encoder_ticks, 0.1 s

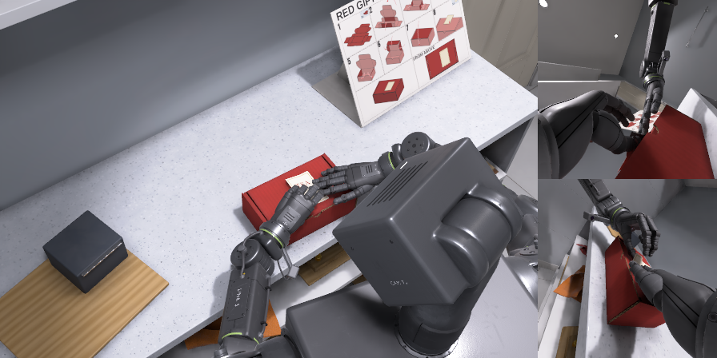R joints 36 36 -44 61 104 -58 -83, 549 -200 884, 8 24 -97, 28 93 25, 27, tips 46 87 62, 22 122 80, 4 132 82, -15 123 80, -33 103 71. L joints 17 -2 -28 63 -53 37 41, 545 -108 947, 63 -64 -45, -4 54 -84, 23, tips 12 -19 105, 20 -56 105, 5 -55 106, -8 -34 55, -18 -32 50. Torso joints 855. Base. Camera -155 261 2021, 57 -22 -79, -35 -94 1
2462,2457,1543,2743,3228,1385,1108,27,46,87,62,22,122,80,4,132,82,-15,123,80,-33,103,71,2245,2028,1727,2770,1444,2465,2513,23,12,-19,105,20,-56,105,5,-55,106,-8,-34,55,-18,-32,50,855,0,0,2048

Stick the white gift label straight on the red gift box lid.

2468,2454,1532,2738,3214,1385,1120,12,46,87,62,22,119,83,4,124,91,-16,120,82,-33,103,72,2245,2028,1726,2769,1443,2464,2514,22,13,-20,104,20,-56,105,5,-55,106,-8,-34,55,-18,-32,50,855,0,0,2048
